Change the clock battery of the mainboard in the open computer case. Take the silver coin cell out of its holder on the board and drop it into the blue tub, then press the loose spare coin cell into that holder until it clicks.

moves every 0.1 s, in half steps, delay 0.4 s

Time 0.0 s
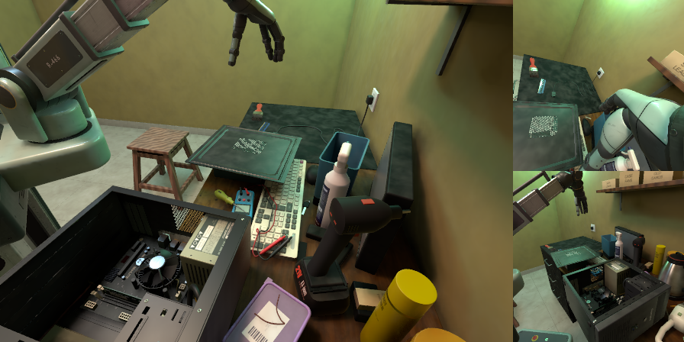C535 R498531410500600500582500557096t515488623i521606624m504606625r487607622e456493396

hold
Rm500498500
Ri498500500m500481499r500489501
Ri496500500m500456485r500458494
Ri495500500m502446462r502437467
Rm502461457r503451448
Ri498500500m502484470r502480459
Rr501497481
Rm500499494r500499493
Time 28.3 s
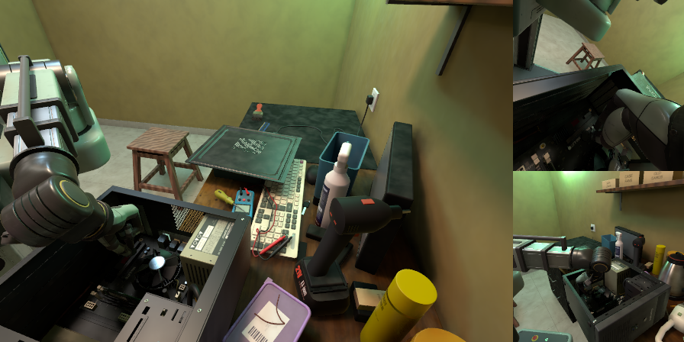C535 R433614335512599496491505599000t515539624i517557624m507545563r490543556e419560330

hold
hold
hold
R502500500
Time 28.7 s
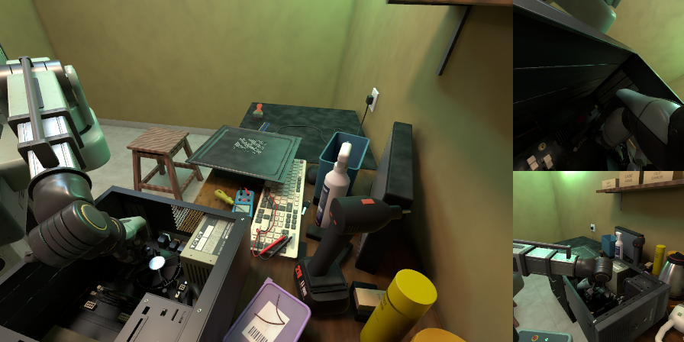C535 R433622336511599499490502599000t515539624i517557624m507545563r490543556e420567330

R502504498
R502506498
R502508500
R502508502
R500506502
R500508502
R500510502
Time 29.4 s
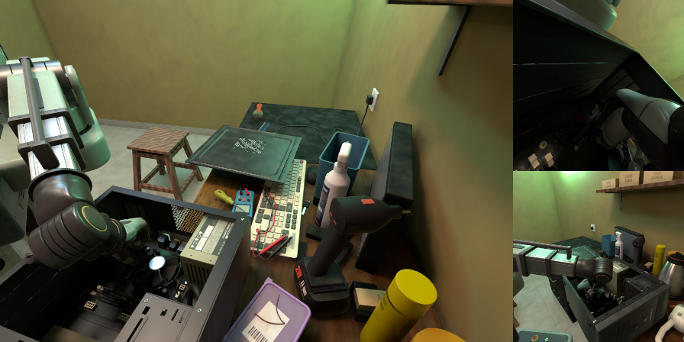C535 R434623336511599499490502599000t515539624i517557624m507545563r490543556e420568329

R502512500
R502500500
hold
hold
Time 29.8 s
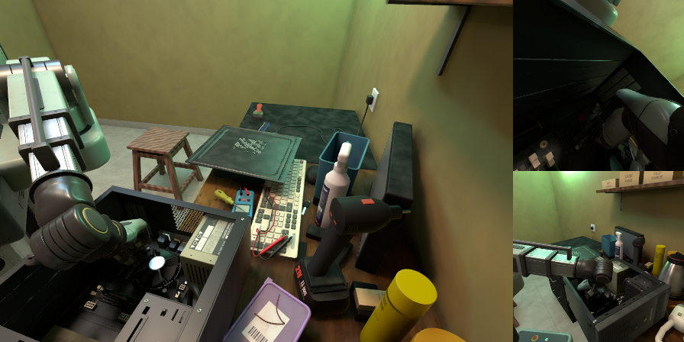C535 R434624336511599499490502599000t515539623i517557624m507545563r490543556e420568329

hold
hold
hold
hold
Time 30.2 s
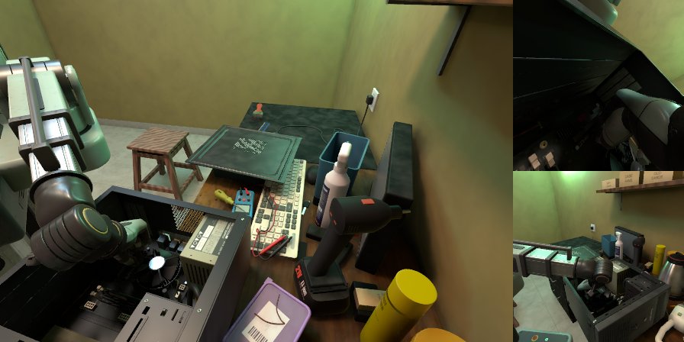C535 R434624336511599499490502599000t515539624i517557624m507545563r490543556e420568329

Rt501507497i500494498m500500502r500499502
Rt500499500i499500500m500499504r500499505
Rt501493501i499504501m500497508r500499507
Rt500493501i499505501m499499508r500500507
Rt500492501i499506501r500499505
R502496502t500496500i499505501m500501503r500499503
R500480502t500499500i499503501m500500502
R498460500498500500500t500501500
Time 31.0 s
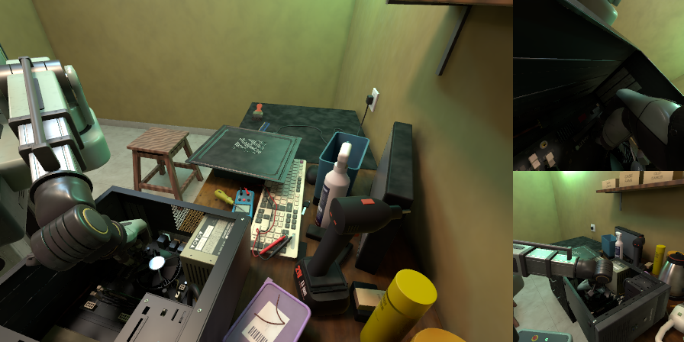C535 R433624336511599499490502599000t515538623i516557624m507543567r490542560e420568329

R494430494496502498500i500499500
R493406486492504496500
R495392482486508491500
R499388482481512487500i500499500
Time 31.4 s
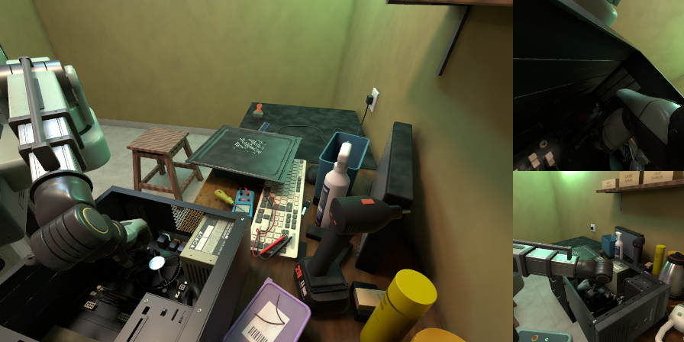C535 R434623336511599499490502599008t515531624i515563626m506543573r490541566e420568329

R503386488479514483500
R504384492479514483500
R506384494479514481500
R508388496481514481500
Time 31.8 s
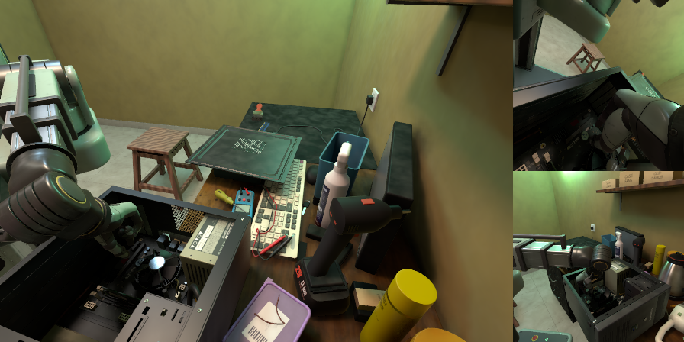C535 R432607333514599494492507599006t515532624i515563626m506543574r490541566e417554330

R506402498483512483500
R506420498487508487500
R504452500492504492500
R504480500496502496500
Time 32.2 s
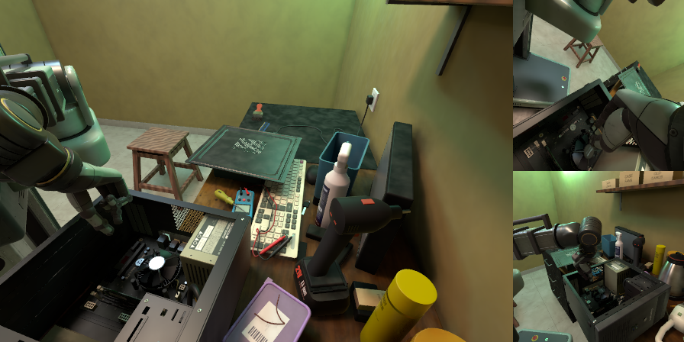C535 R433586330523595479503521598006t515532624i515562626m506543574r490541566e411535335

hold
hold
hold
hold
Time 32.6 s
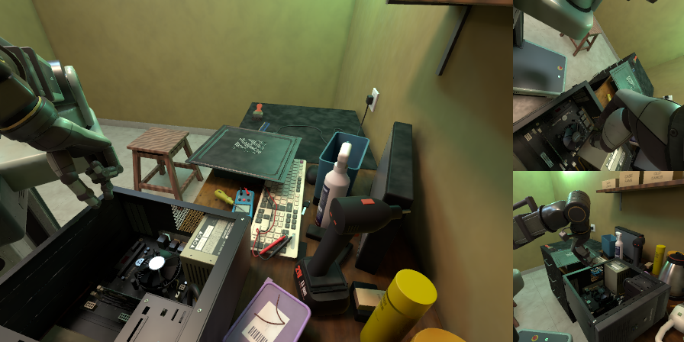C535 R434570329530590469511529595006t515532624i515562626m506543574r490541566e407523339

hold
hold
R504498500
hold
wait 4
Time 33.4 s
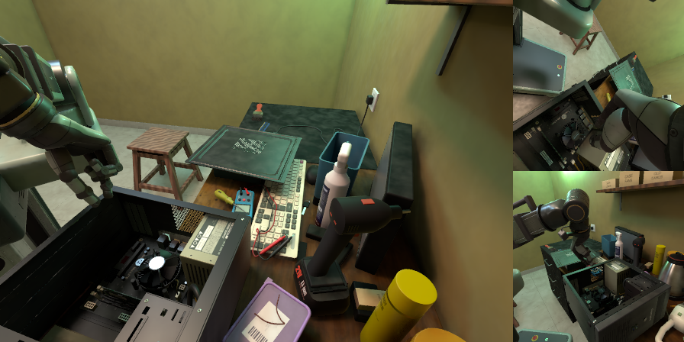C535 R435570329530590469511529595006t515532624i515562626m506543574r490541566e407522339

hold
hold
hold
hold
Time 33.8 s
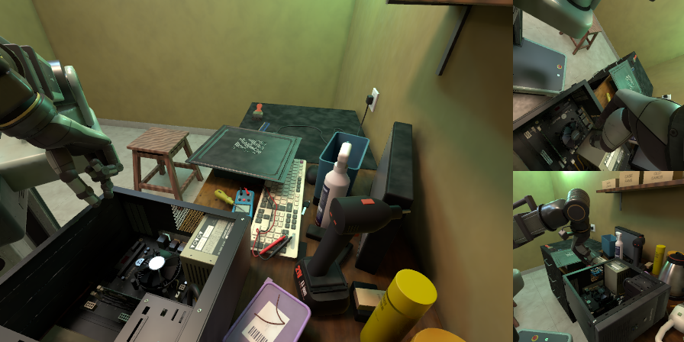C535 R435570329530590469511529595006t515532624i515562626m506543574r490541566e407522339

hold
hold
hold
hold
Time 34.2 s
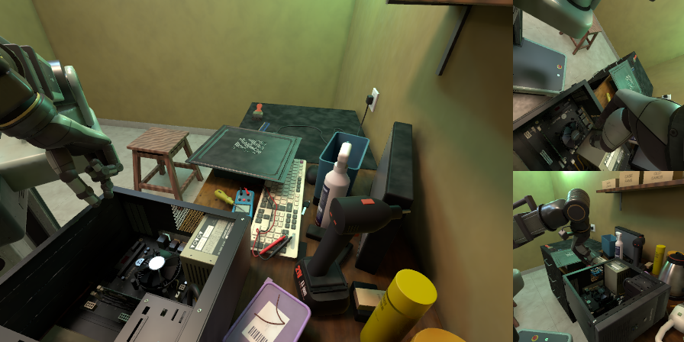C535 R435570329530590469511529595006t515532624i515562626m506543574r490541566e407522339

done
